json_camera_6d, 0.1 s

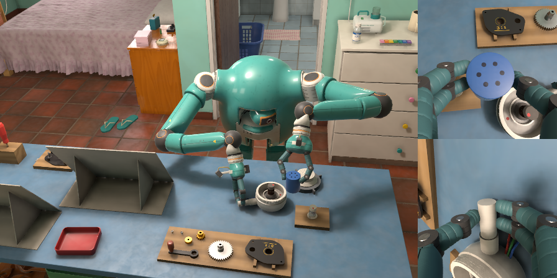R 125 234 1627, 15 99 -4, -9 6 99, 15, tips 0 -16 144, 12 16 145, -12 17 145. L 294 133 1495, -18 98 -11, -94 -14 30, 42, tips 0 33 145, 12 -26 146, -12 -27 146. Base. Camera 1155, -6 -82 -57
{"right": {"position": [0.125, 0.234, 1.627], "rotation": [-0.984, 0.149, -0.098, -0.091, 0.056, 0.994], "gripper": 0.015, "thumb": [0.000, -0.016, 0.144], "index": [0.012, 0.016, 0.145], "middle": [-0.012, 0.017, 0.145]}, "left": {"position": [0.294, 0.133, 1.495], "rotation": [-0.273, -0.157, -0.949, -0.945, -0.142, 0.295], "gripper": 0.042, "thumb": [0.000, 0.033, 0.145], "index": [0.012, -0.026, 0.146], "middle": [-0.012, -0.027, 0.146]}, "base": [0.000, 0.000, 0.000]}

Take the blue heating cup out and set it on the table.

{"right": {"position": [0.125, 0.234, 1.627], "rotation": [-0.984, 0.149, -0.097, -0.089, 0.055, 0.994], "gripper": 0.001, "thumb": [0.000, 0.006, 0.134], "index": [0.012, -0.003, 0.137], "middle": [-0.012, -0.004, 0.136]}, "left": {"position": [0.329, 0.166, 1.461], "rotation": [-0.220, -0.147, -0.964, -0.968, -0.085, 0.234], "gripper": 0.027, "thumb": [0.000, 0.014, 0.140], "index": [0.012, -0.011, 0.142], "middle": [-0.012, -0.011, 0.142]}, "base": [0.000, 0.000, 0.000]}
